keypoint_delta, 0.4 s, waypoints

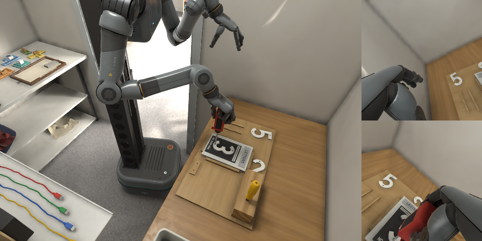R 178 655 672, -3 100 4, 93 4 -36, 36, tips 17 20 123, 26 72 125, 6 72 124, -14 43 56. L 202 451 918, 0 100 0, -99 0 12, 96, tips 17 13 122, 29 -106 123, 6 -107 125, -18 -107 121. Base. Camera 875, 1 71 71, 100 -1 0

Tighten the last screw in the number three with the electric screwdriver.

R501493501511501492486500508t508532490i498484496m500485495r500499501 L499501502501499499501499499 B500500500
